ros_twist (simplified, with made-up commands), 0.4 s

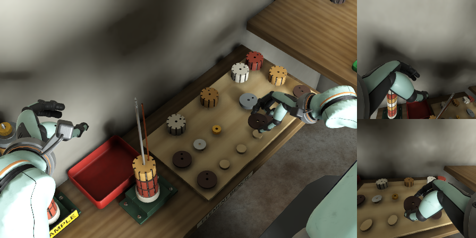R 384 -226 74, 35 54 -77, 84 -54 0, 24, tips 13 13 104, 13 63 106, 6 37 56. L 469 181 381, 8 -81 -57, -100 -9 -1, 40, tips 13 -13 104, 18 -65 105, 4 -66 105. Base. Camera 32 378 949, 44 -43 -79, -72 -70 -2

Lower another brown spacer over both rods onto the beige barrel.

right_twist: {linear: {x: 0.031, y: 0.123, z: 0.185}, angular: {x: 0.00, y: -0.01, z: 0.60}}
right_gripper: {position: 0.010}
right_thumb: {thumb_x: 0.000, thumb_y: 0.000, thumb_z: 0.000}
right_index: {index_x: 0.000, index_y: 0.000, index_z: 0.000}
right_middle: {middle_x: 0.000, middle_y: 0.000, middle_z: -0.004}
left_twist: {linear: {x: 0.000, y: 0.000, z: 0.000}, angular: {x: 0.00, y: 0.00, z: 0.00}}
left_gripper: {position: 0.040}
left_thumb: {thumb_x: 0.000, thumb_y: 0.000, thumb_z: 0.000}
left_index: {index_x: 0.000, index_y: 0.000, index_z: 0.000}
left_middle: {middle_x: 0.000, middle_y: 0.000, middle_z: 0.000}
cmd_vel: {linear: {x: 0.000, y: 0.000}, angular: {z: 0.000}}
